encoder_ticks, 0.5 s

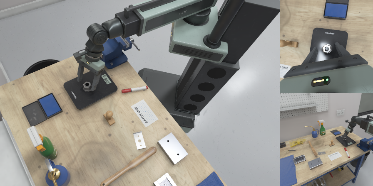R joints -43 48 9 -70 -25, 503 477 66, 15 34 -93, 92 -40 0, 72. Torso joints 703. Camera 272 966 910, -2 -51 -86, -98 -17 12
1558,48,2152,1254,1766,72,703

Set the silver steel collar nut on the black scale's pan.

1557,49,2151,1253,1767,72,761
